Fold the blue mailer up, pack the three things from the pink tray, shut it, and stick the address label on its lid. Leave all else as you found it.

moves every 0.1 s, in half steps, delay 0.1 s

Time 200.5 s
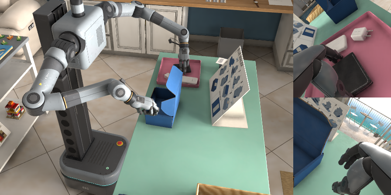C540 R498757527510597520599491492044t516517624i526577625m506577624r487540567e381714498 L557801685500600500496500600096t516512622i529394624m506393624r487460566e483711721

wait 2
R500500500
hold
Lt500492502i500502501m500503501
Lt500486502i499507501m500509500
Lt500483501i499511501m500513500
Lt500499500i500504501m500512500
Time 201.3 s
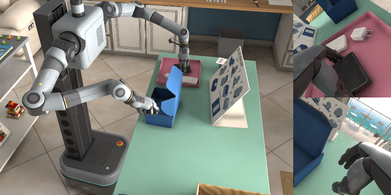C540 R498757527510597520599491492044t516517624i526577625m506577624r487540567e381714498 L557800685500600500496500600094t516506623i529397624m506395624r487460566e483711721

Lt501495501i500503501m500502501
Lt501482502i499509502m500507501r500500498
Lt501467501i499515502m500512501r500500497
L500496500t502463499i499517502m500516500r500500497
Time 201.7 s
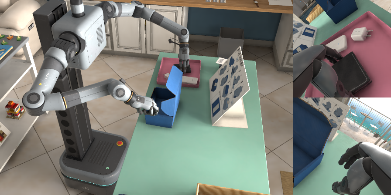C540 R498757527510597520599491492044t516517624i526577625m506577624r487540567e381714498 L557800685500600500496500600088t516504623i528400625m506400624r487460566e483711721

L500460500i499517502m500517500r500500497
L499416497i499517502r500500497
L487396483500496500500i499518502r500500497e476428535
L470406461500492500500e476424532
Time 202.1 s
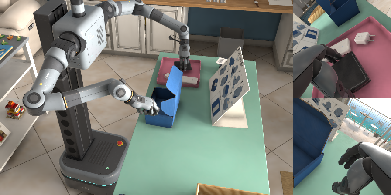C540 R498757527510597520599491492044t516517624i526577625m506577624r487540567e381714498 L557792685500600500496500600083t516500624i528401625m506401625r487460562e482706724

L453438436500486500500r500499497
L441470417499482502500
L435488411499480502500
L435490411500480500500r500499498
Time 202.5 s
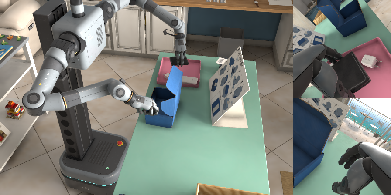C540 R498757527510597520599491492044t516517624i526577625m506577624r487540567e381714498 L548778672500600501486499599083t516500624i528401625m506401625r487459558e476692731

L433490410499480502500
L434490408497480501500
L434490408497480501500
L433490407497480501500
